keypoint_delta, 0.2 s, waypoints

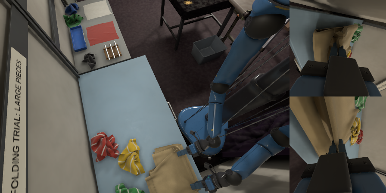R 187 954 22, -76 58 -28, -55 -81 -20, 10. L 249 953 -153, -76 59 -27, -56 -81 -20, 8. Base. Camera 1826, -4 91 41, 100 4 0

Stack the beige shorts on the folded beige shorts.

R513511504495495499501501501 L515512505501499499495493497 B500500500
